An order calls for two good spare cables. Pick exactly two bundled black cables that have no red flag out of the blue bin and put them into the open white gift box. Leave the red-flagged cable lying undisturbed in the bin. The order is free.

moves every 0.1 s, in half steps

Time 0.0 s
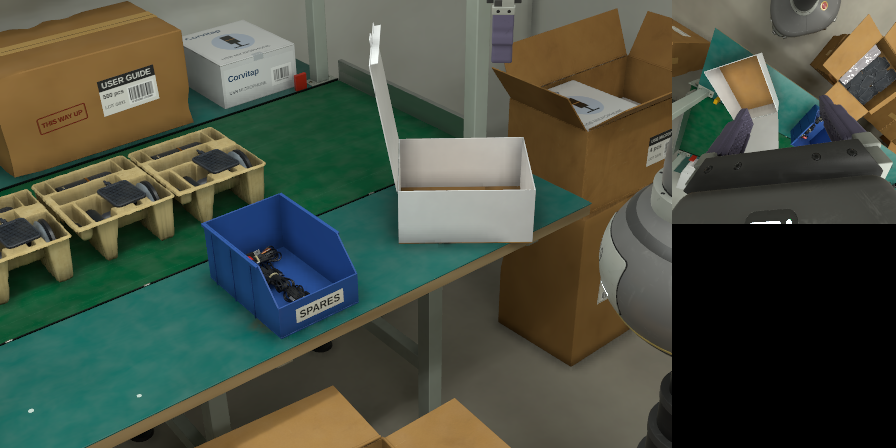C531 R555631591500600500485500401094e608528542

R500500500500500500466
R491506497
R476516491
R452534482500504500500
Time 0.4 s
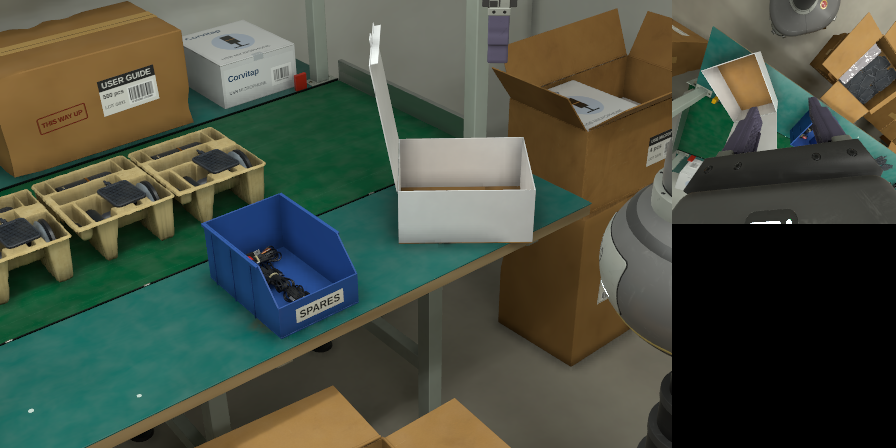C531 R554633591500600500484500401067e606529543

R426554473501510502500
R407566467501518504500
R398574464504526505500
R395574462504532505500
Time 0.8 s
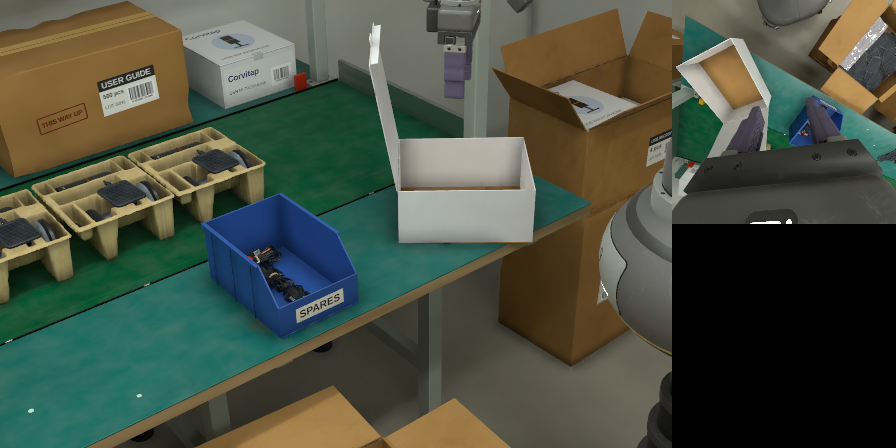C531 R536646585499600501472501404060e594532548

R395576462504536507500
R395576462505538509500
R395576462505538509500
R393574463505538509500
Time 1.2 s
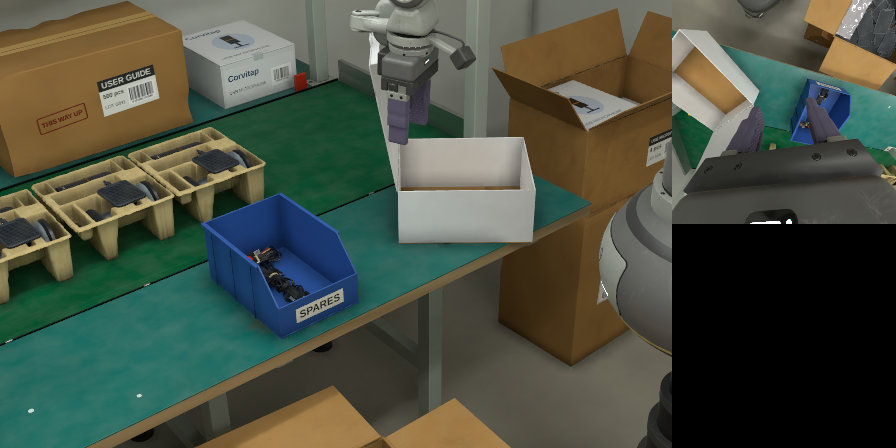C531 R517660578496600504450502413060e576540550

R394574465505538509500
R394576465505538509500
R397576466504540507500
R397578468504538507500
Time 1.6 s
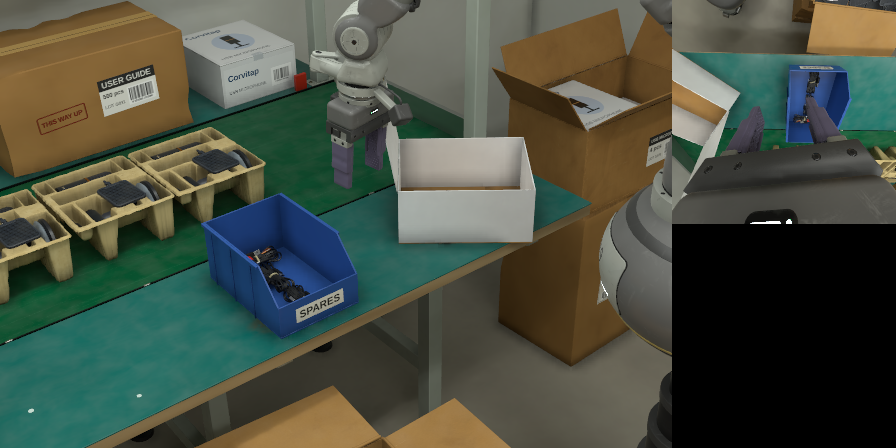C531 R500672572494600508433502426060e558552546

R398580470504534507500
R399582474504526507500
R402584477502518506500
R420574486
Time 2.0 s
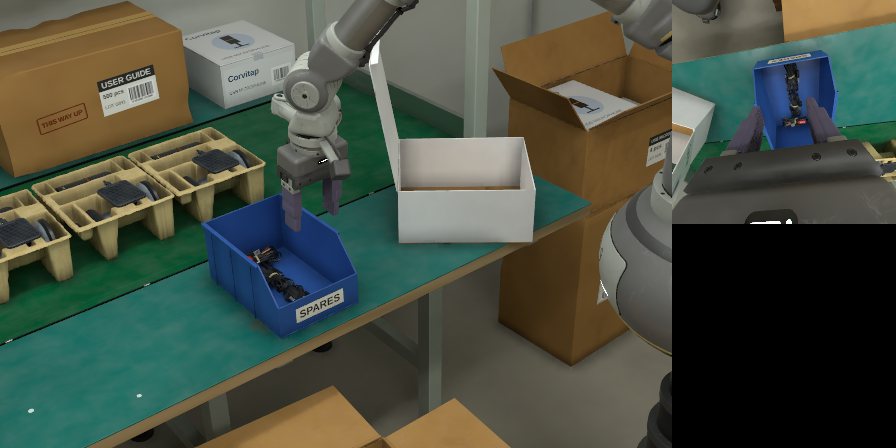C531 R480689566493599511420501440060e543569540

R441560494501504504500
R466536498
R484518501
hold
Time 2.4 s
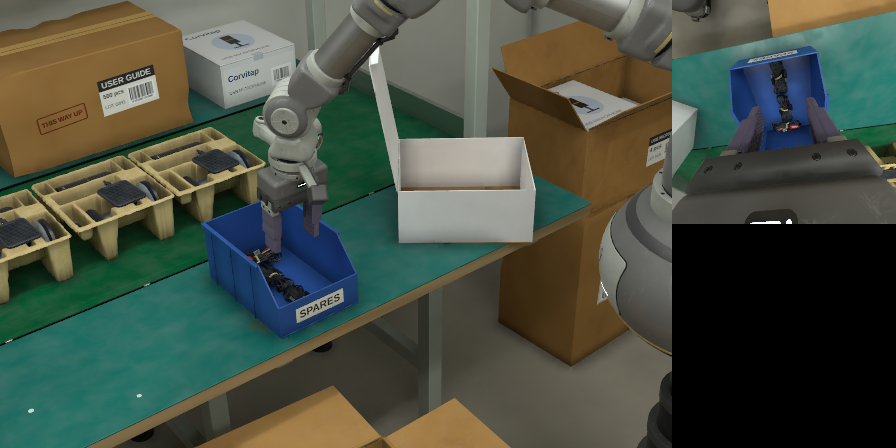C531 R474696566492599511420500441060e537579540

hold
R500498500
hold
hold
R503512501
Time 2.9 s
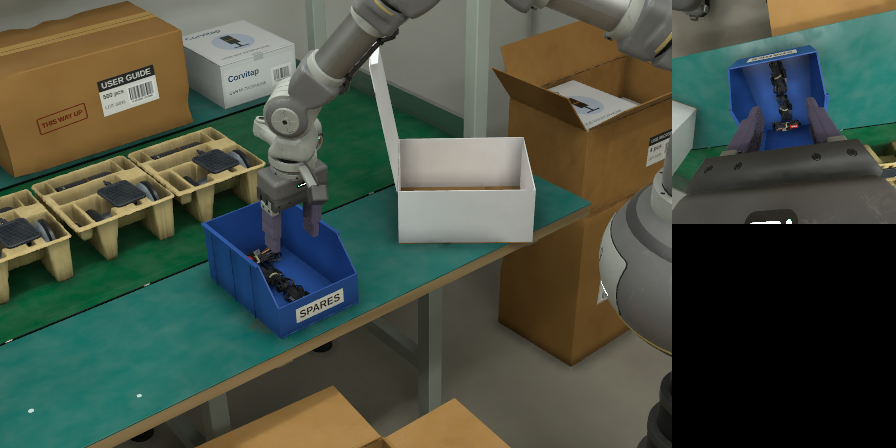C531 R474695566492599511420500441060e537579540

R504530501
R507556502
R506576500
R509594501
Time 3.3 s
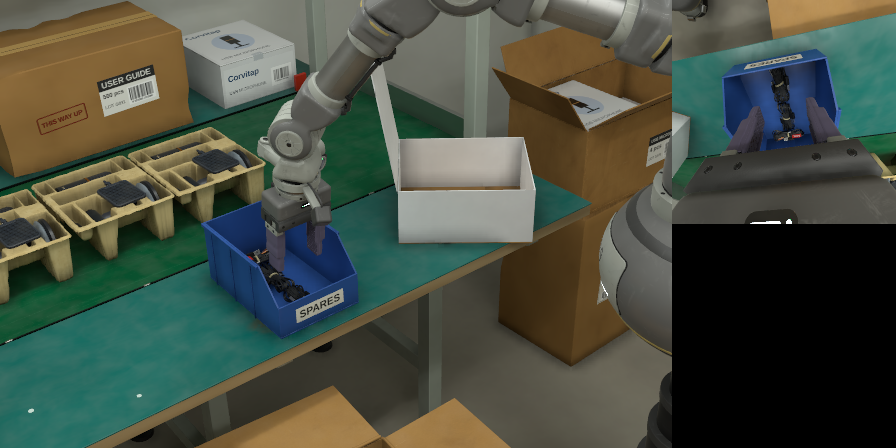C531 R475706566492599511420500441060e535585541

R506598500
R504588501
R502572499
R500552500
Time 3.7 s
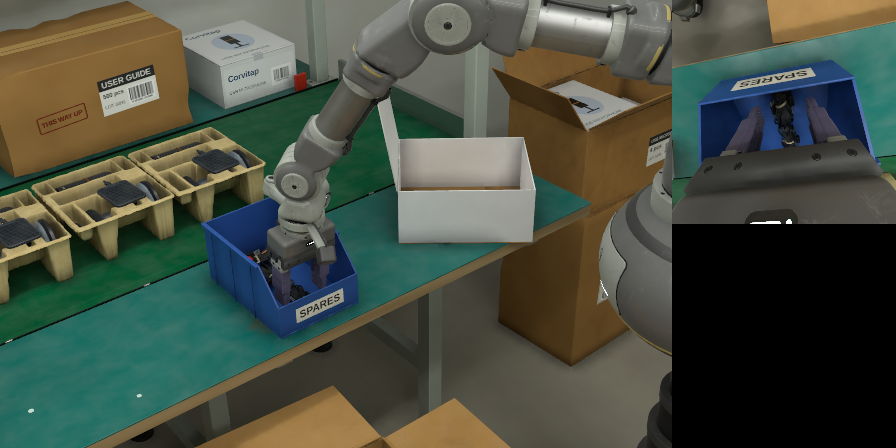C531 R475722566492599511420500441060e531597542

R500538500
R500520500
hold
R500500500
R500500500500500500460
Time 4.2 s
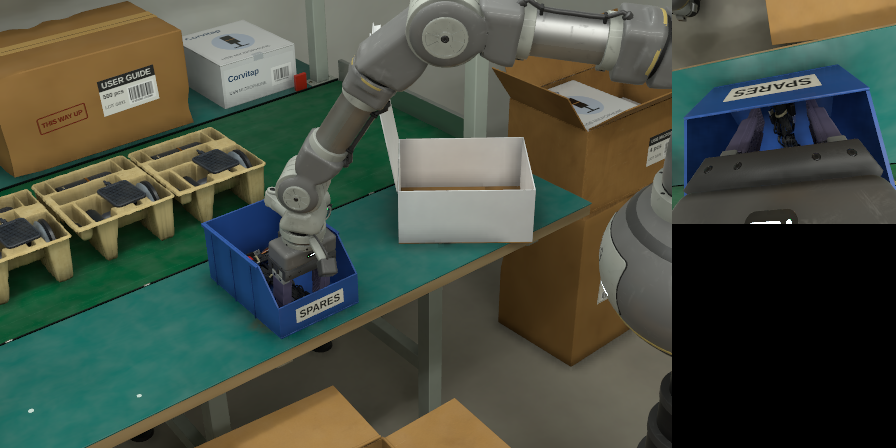C531 R475726566492599511420500441060e530602542

R500500500500500500460
R500500500500500500460
R500500500500500500460
R500500500500500500490
R500500500500500500490
R500500500500500500490
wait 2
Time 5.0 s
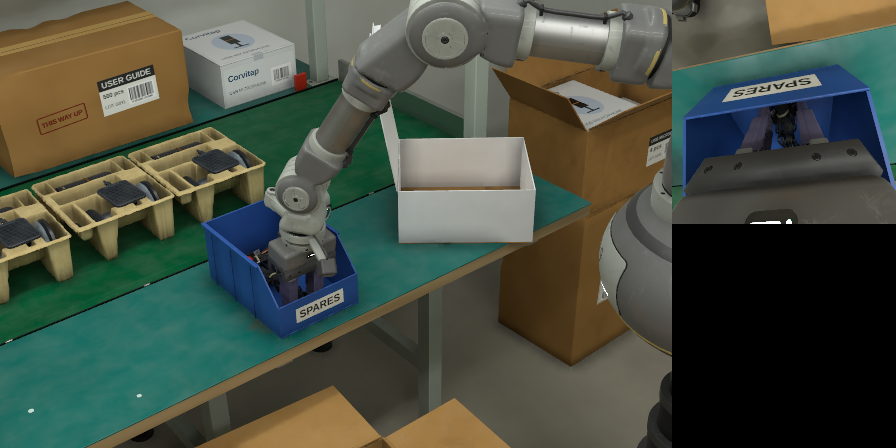C531 R475726566492599511420500441036e530602542

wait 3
R500482500
R501460502
R497426505
R498400507
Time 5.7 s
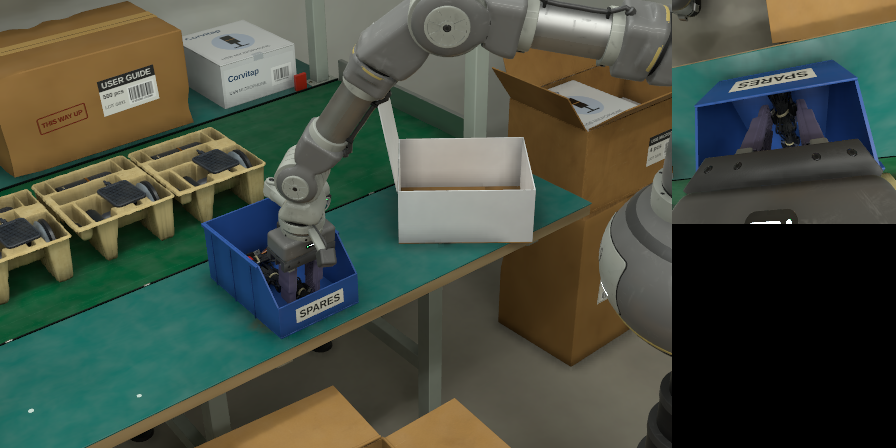C531 R475720567491599511420500441036e531597542

R497380511
R504372513500502500500
R529378518499506498500
R556390524499508498500
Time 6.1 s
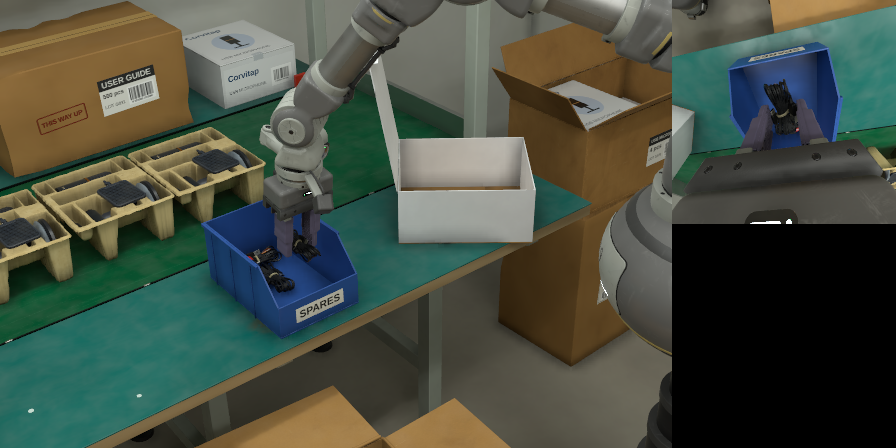C531 R476698569491599511419499442036e537579542

R589418528499514498500
R611448531499520498500
R626476531499526498500
R632494531499528498500
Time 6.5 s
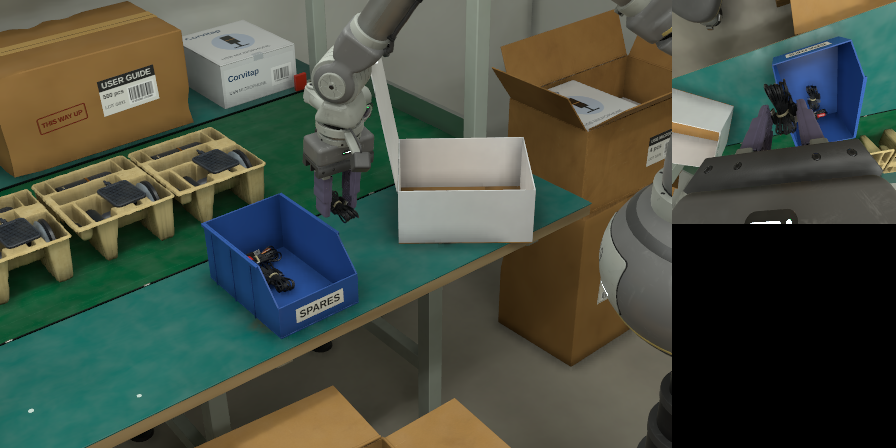C531 R494686574492599512413499451036e547563543

R631504535499530498500
R630508544499530498500
R625510556499532498500
R621512564499530498500
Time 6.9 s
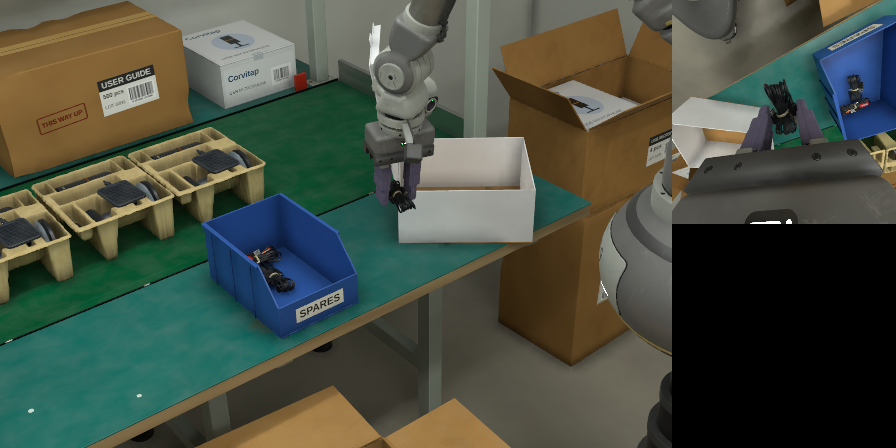C531 R514687581494599513406499466036e554556548

R614512575499530498500
R607514583499530498500
R597514593501530497500
R589516600501530497500
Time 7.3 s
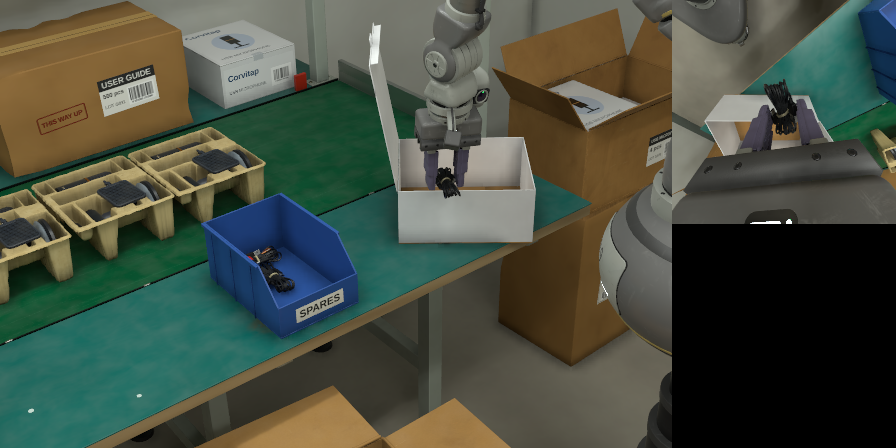C531 R537690597498599513401499487036e560555561

R582516604501528497500
R575516610500524500500
R569516610500518500500
R563514606500512500500
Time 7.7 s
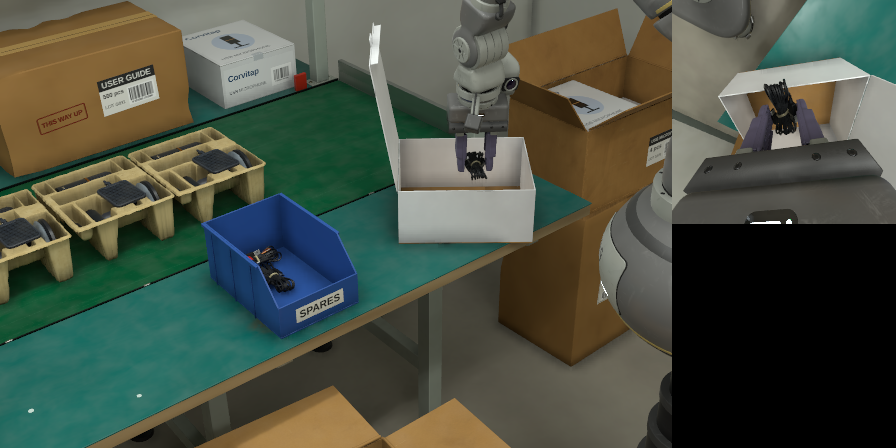C531 R551693617501599513400500503036e566559576

R550512585
R537508562503504501500
R519504534
hold
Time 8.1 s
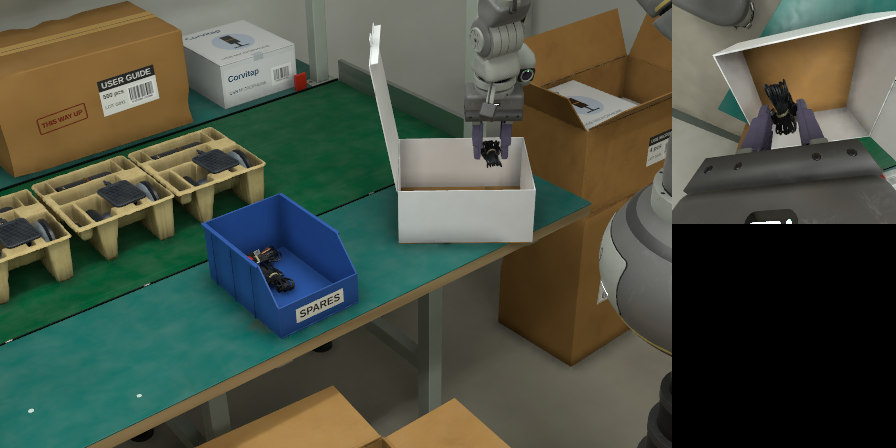C531 R558695629501599513400500506036e572562585

hold
hold
R500514500
R501532502
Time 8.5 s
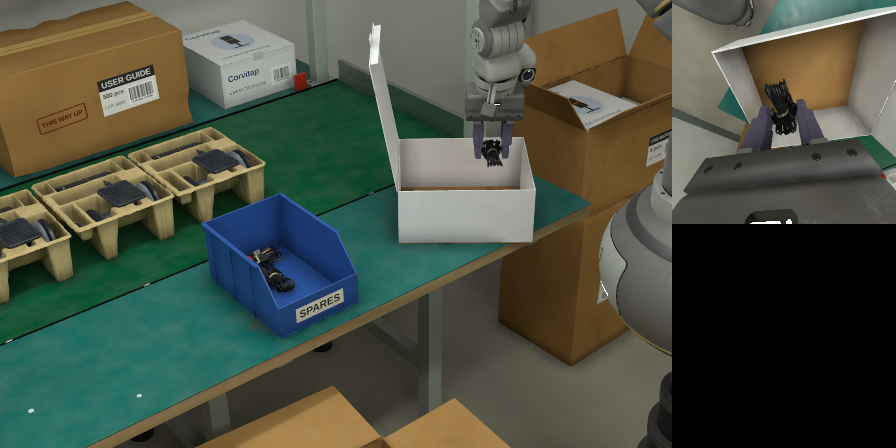C531 R559696630501599514400500506036e571562585

R502562506
R502584506
R503600503
R501602504
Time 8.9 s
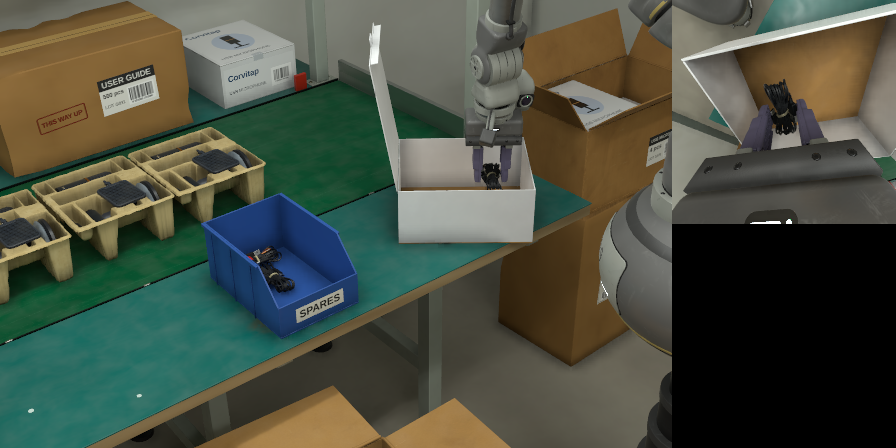C531 R559710631501599514400500507036e568573593

R500586500
R500568500
R500546500
R502534499500500500524
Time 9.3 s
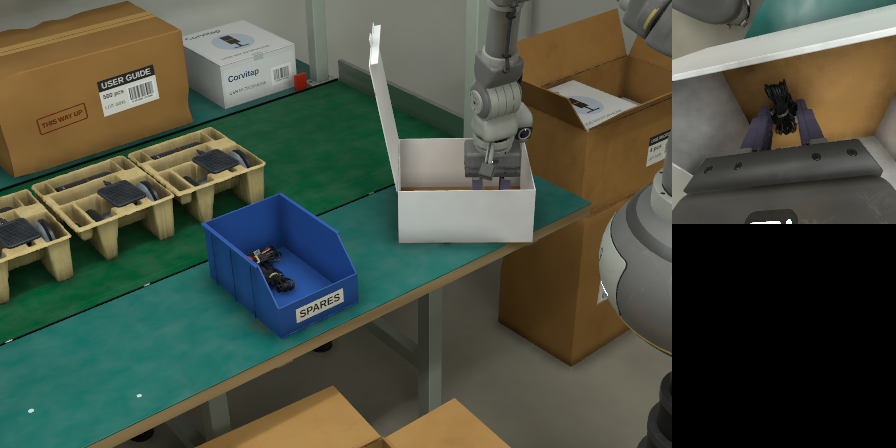C531 R559724631501599514400500506036e566585598

R500518500
hold
R499500498
hold
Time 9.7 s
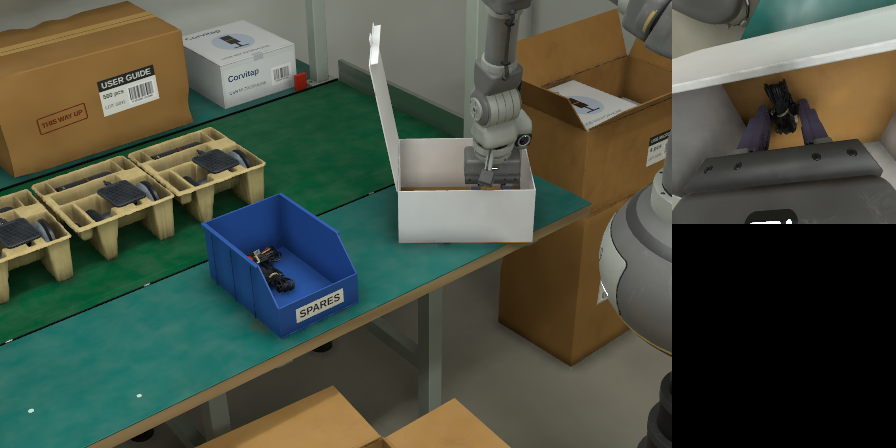C531 R559726631501599514400500506041e566587599

hold
hold
hold
R500482500
R500460500
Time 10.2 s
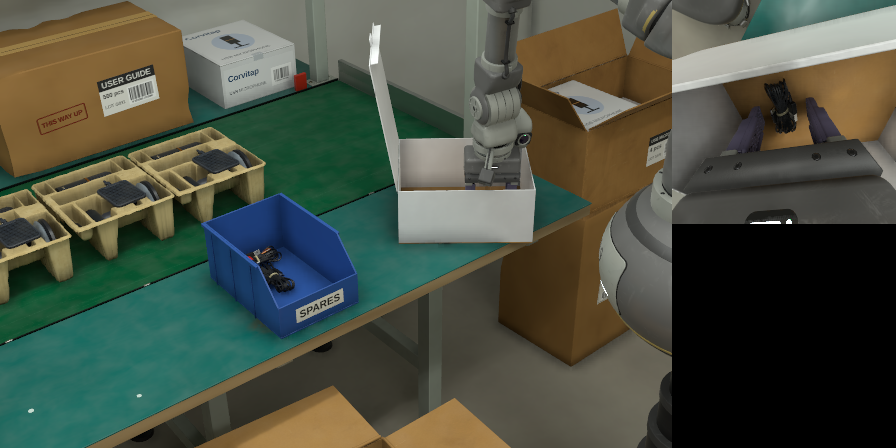C531 R559725631501599514400500506060e566586598

R500426500
R500400500
R499382496
R496376489
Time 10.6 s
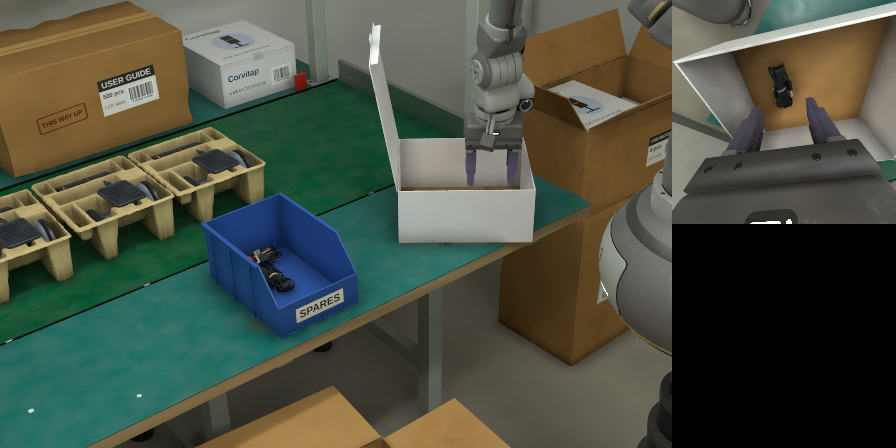C531 R559706631500599514400500506060e569573592

R483384468500496500500
R470396447500492500500
R454424422499488498500
R442450405499484498500
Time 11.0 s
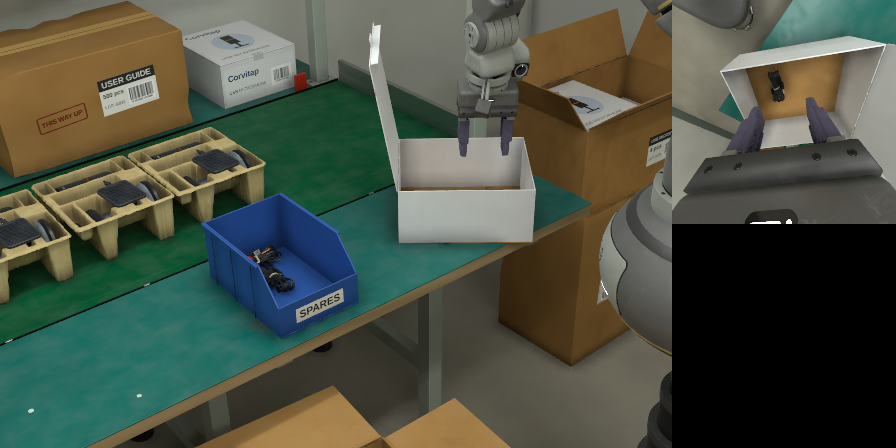C531 R554690622500599515400499502060e570557578

R435476395497480499500
R430492392497476499500
R423502397498472501500
R414506404500472500500
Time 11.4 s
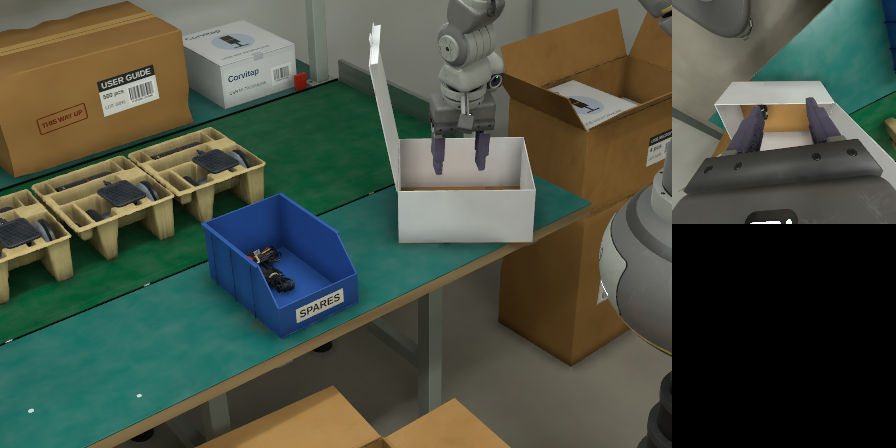C531 R540687601498599514401500486060e564553564

R405508413500472500500
R398508424500472500500
R389508437500472500500e460526460
R383510451498472501500e459534471
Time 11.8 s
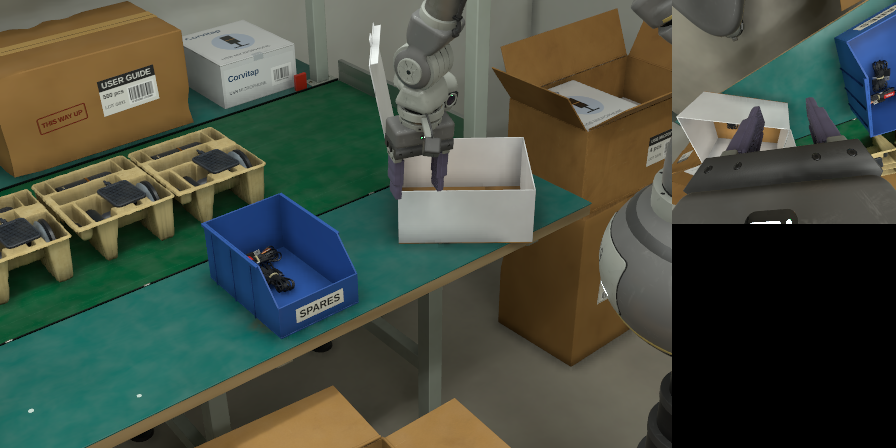C531 R523689589496599514405500470060e555557553

R378510466498472501500e457542482
R375512477500472500500e455550489
R372512489501474502500e456556500
R371514497501474502500
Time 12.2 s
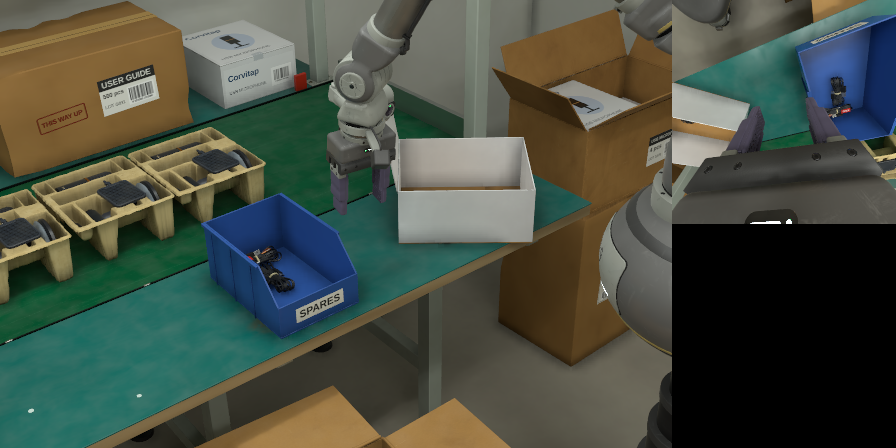C531 R497691584494599512412501452060e547565550

R371514504499476503500
R373514503499480503500
R375512504501486502500
R384512504501490504500
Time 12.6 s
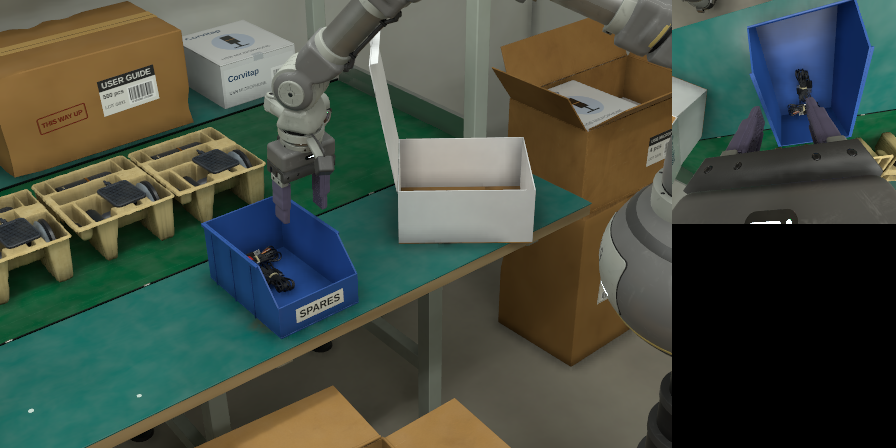C531 R474694584493599511418501442060e539579551

R404510503
R432506503
R463502503
R484500503501500502500
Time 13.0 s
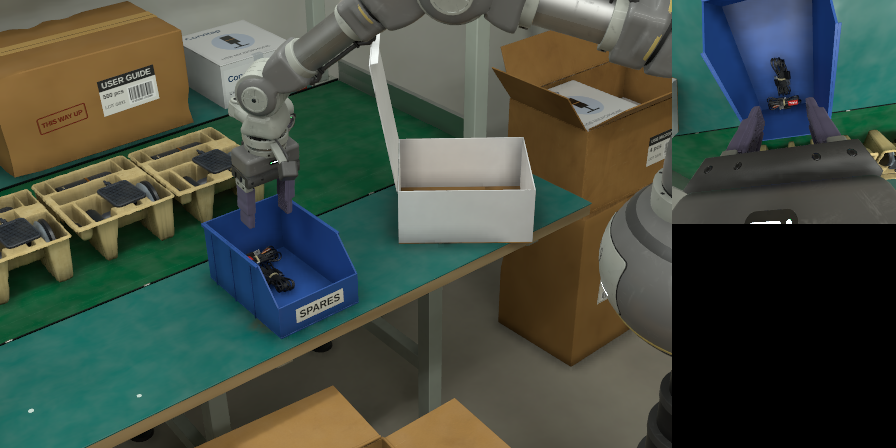C531 R463695584492599511419500441060e534591552

hold
R501500502
hold
R502502499
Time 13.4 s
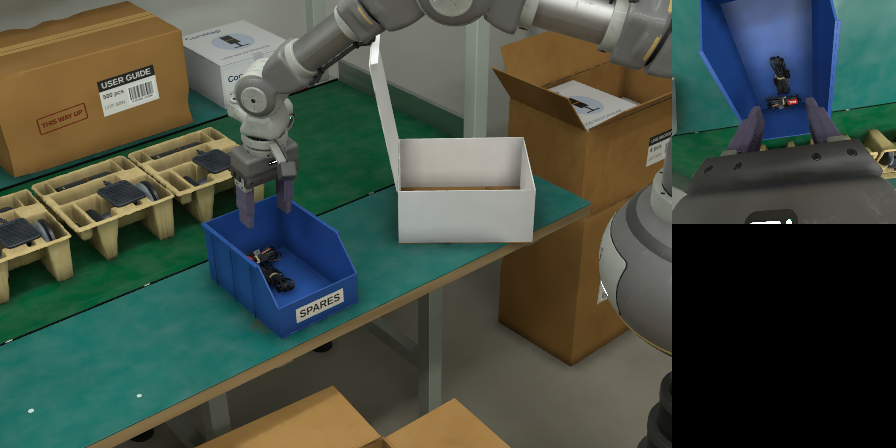C531 R462695584492599511419500441060e534592552

R500512500
R501528502
R499556503
R499578503
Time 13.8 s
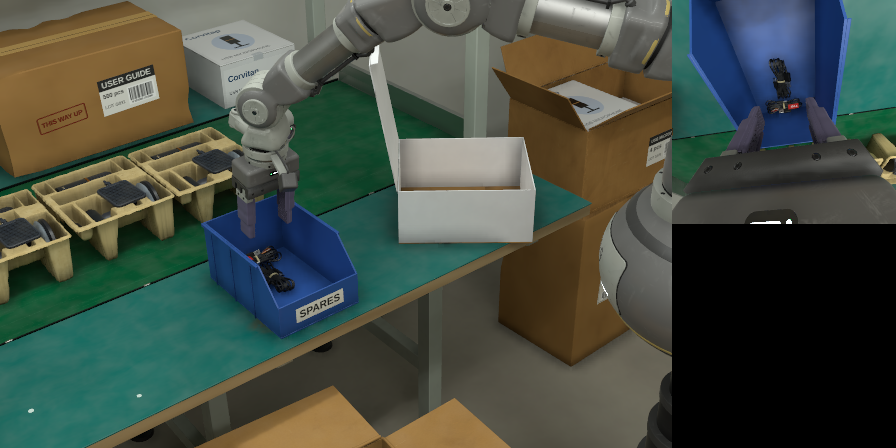C531 R462700584492599511419500441060e533595552

R498594501
R500598500
R502590499
R500574500
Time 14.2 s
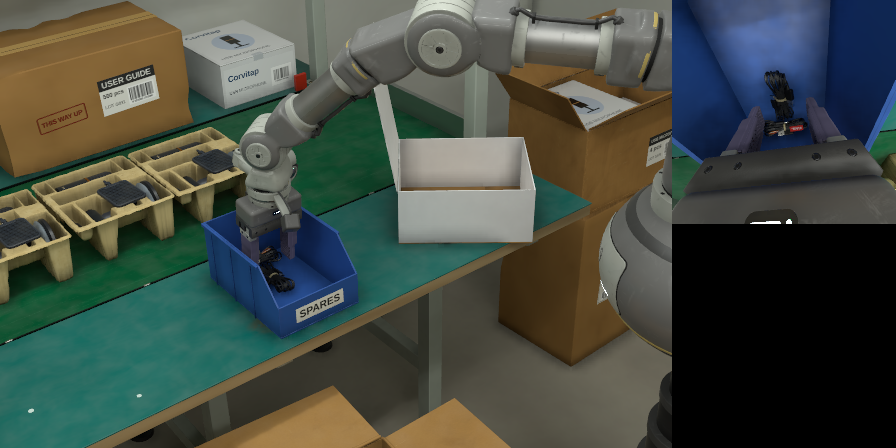C531 R462719584492599511419500441060e531610554

R500554500
R500538500
R501520502
hold
